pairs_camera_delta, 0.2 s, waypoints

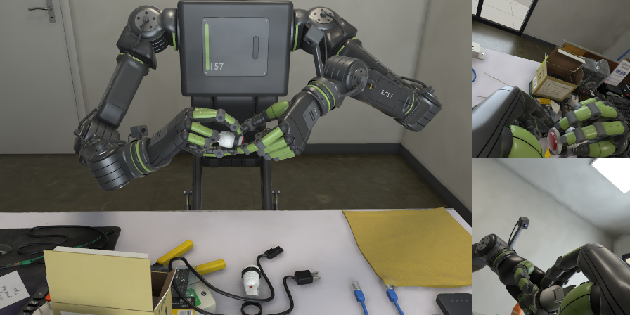R -7 -32 701, 97 20 12, 23 -77 -59, 26, tips 15 24 124, 24 64 126, 6 66 125, -10 42 56, -22 42 51. L 11 -32 700, -90 33 27, 2 -60 80, 23, tips 15 -20 124, 15 -73 125, 7 -43 74, -10 -40 66, -21 -39 60. Camera 499, 1 -91 -42

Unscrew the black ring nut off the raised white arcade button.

R: position x=+0 y=+0 z=+0 grip=-14 thumb thumb_x=+1 thumb_y=+16 thumb_z=-4 index index_x=-1 index_y=-8 index_z=-2 middle middle_x=+0 middle_y=-8 middle_z=-3 ring ring_x=+0 ring_y=+0 ring_z=+0 little little_x=+0 little_y=+0 little_z=+0 | L: position x=+0 y=+2 z=+2 rotation rx=+0.3 ry=-3.5 rz=+4.5 grip=+1 thumb thumb_x=+0 thumb_y=+0 thumb_z=+0 index index_x=+0 index_y=+0 index_z=+0 middle middle_x=+0 middle_y=+0 middle_z=+0 ring ring_x=+0 ring_y=+0 ring_z=-1 little little_x=-1 little_y=+0 little_z=+0
